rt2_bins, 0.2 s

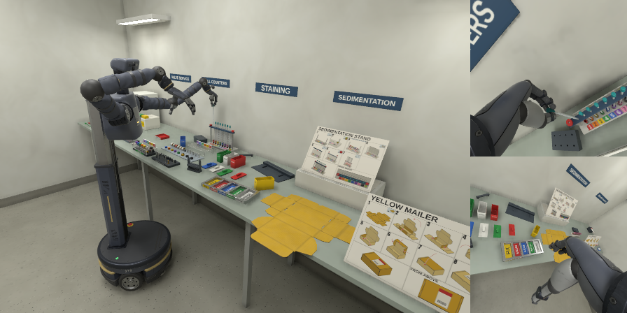R 425 -332 496, 0 0 -100, 100 0 0, 96, tips 15 -12 123, 21 106 124, 4 106 125, -13 107 122, -28 104 102. L 642 554 382, -3 2 -100, -78 -62 1, 4, tips 14 -35 125, 23 -53 125, 5 -56 126, -10 -41 61, -21 -40 55. Base. Camera 512 -1730 777, 14 92 -36, 99 -14 2

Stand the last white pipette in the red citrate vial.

0 128 128 128 128 128 128 0 128 128 128 128 128 128 128 128 128 128 128 128 128 128 128 128 128 105 128 128 128 255 128 128 128 128 128 128 128 128 128 128 128 128 128 128 128 128 128 128
